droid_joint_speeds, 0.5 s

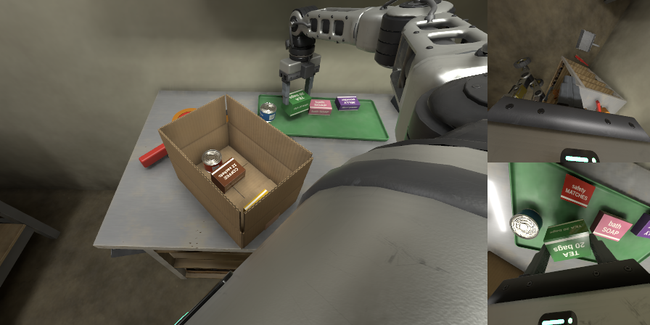R joints 72 66 -87 50 -87 83 -1, 412 -577 904, -15 4 -99, -27 -96 0, 72. L joints 50 81 -33 118 -88 93 94, 388 351 1092, 22 -13 -97, 84 -48 26, 0. Torso joints 474. Base. Head -43 53. Camera 95 -51 1339, 44 -41 -80, -68 -73 0

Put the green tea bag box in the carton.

[0.42, 0.37, 0.19, 1.00, -0.08, 0.59, 0.54, 0.43, 0.00, -0.01, 0.00, 0.00, 0.00, 0.00, 0.00, 1.00, 0.000, 0.000, 0.000, 0.000, 0.00, 0.00]
